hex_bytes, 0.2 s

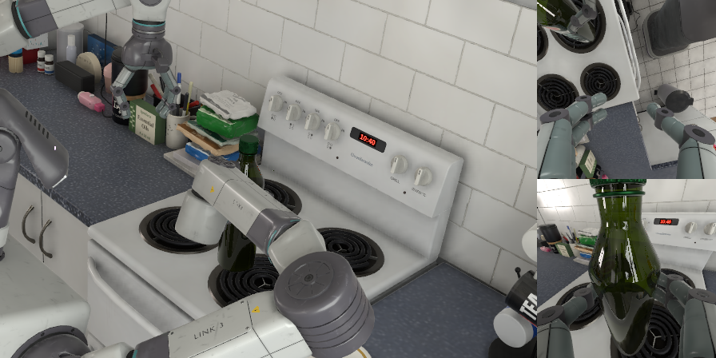R 35 743 1299, 29 31 91, 95 0 -30, 67, tips 0 -43 145, 12 41 147, -12 41 147. L -168 616 1371, -1 100 0, -90 -1 -44, 53, tips 0 36 146, 12 -34 147, -12 -34 147. Camera 964, 5 47 88, 99 -11 0

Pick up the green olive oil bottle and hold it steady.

7E85B27AE97C80D79796E80080080080080080080080080096174C7F18117F886293D800800800800800800800800800
